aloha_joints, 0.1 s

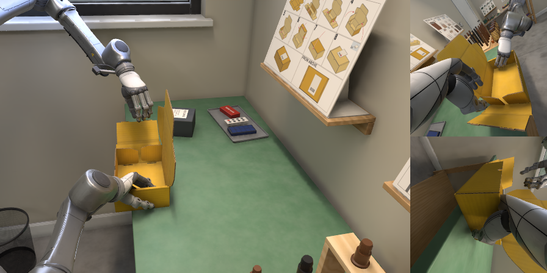R joints 32 42 -75 118 -8 -46 4, 540 -43 822, 70 -7 -71, 12 99 1, 6, tips 17 41 133, 24 63 134, 6 63 135, -12 64 131. L joints 84 80 -118 112 0 19 70, 552 233 969, 9 -22 -97, -32 92 -24, 36, tips 14 -24 134, 25 -76 135, 6 -76 135, -12 -77 131. Torso joints 751. Base. Camera 446 -803 1495, 28 82 -51, 95 -30 3
[1.459, 1.404, -2.057, 1.946, 0.000, 0.331, 1.219, 0.34, 0.014, -0.024, 0.134, 0.025, -0.076, 0.135, 0.006, -0.076, 0.135, -0.012, -0.077, 0.131, 0.553, 0.730, -1.306, 2.055, -0.131, -0.803, 0.077, 0.05, 0.017, 0.041, 0.133, 0.024, 0.063, 0.134, 0.006, 0.063, 0.135, -0.012, 0.064, 0.131, 0.751, 0.000, 0.000, 0.000]

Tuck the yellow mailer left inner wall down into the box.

[1.295, 1.481, -1.887, 1.974, 0.108, 0.273, 1.144, 0.35, 0.014, -0.024, 0.134, 0.025, -0.076, 0.135, 0.006, -0.076, 0.135, -0.012, -0.077, 0.131, 0.523, 0.715, -1.301, 2.021, -0.195, -0.783, 0.074, 0.00, 0.018, 0.050, 0.130, 0.024, 0.062, 0.134, 0.006, 0.060, 0.134, -0.012, 0.064, 0.130, 0.750, 0.000, 0.000, 0.000]
